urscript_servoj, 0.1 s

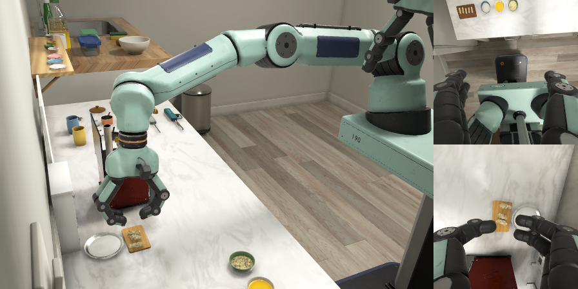R joints -3 78 -5 32 -29 76 -21, 836 -159 59, 11 14 -98, 99 5 11, 33, tips 0 -29 158, 15 26 160, -15 26 160. L joints -39 4 2 114 -42 89 110, 362 70 415, 0 0 -100, 0 -100 0, 152, tips 0 92 177, 15 -91 178, -15 -91 178. Torso joints 533. Camera 966 552 613, -38 -81 -45, -91 41 4
servoj([-0.0467, 1.3556, -0.0947, 0.5606, -0.5066, 1.3297, -0.3644]) # right
rq_move(200) # right
set_thumb([0.000, -0.029, 0.158]) # right
set_index([0.015, 0.026, 0.160]) # right
set_middle([-0.015, 0.026, 0.160]) # right
servoj([-0.6816, 0.0773, 0.0317, 1.9977, -0.7344, 1.5609, 1.9282]) # left
rq_move(0) # left
set_thumb([0.000, 0.092, 0.177]) # left
set_index([0.015, -0.091, 0.178]) # left
set_middle([-0.015, -0.091, 0.178]) # left
set_torso([0.533])

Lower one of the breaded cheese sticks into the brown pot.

servoj([-0.0400, 1.3719, -0.0918, 0.5584, -0.4994, 1.3003, -0.3527]) # right
rq_move(201) # right
set_thumb([0.000, -0.029, 0.159]) # right
